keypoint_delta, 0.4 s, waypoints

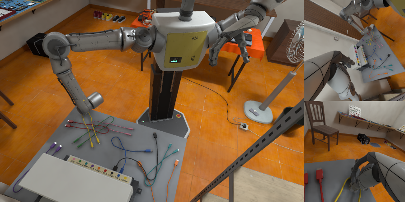R -410 915 669, -26 95 -16, -53 0 85, 0, tips 19 47 120, 25 54 120, 7 47 70, -11 45 62. L 297 357 511, 11 86 -49, 99 -8 8, 104, tips 9 10 133, 25 -112 135, 7 -113 135, -11 -113 131. Base. Camera 923, 3 76 65, 100 -4 0

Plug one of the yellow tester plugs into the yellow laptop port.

R506458492500501499500501499t503525486i500478484m500501498r500501498 L501500501499500500499499500t500500500m500500500 B500500500
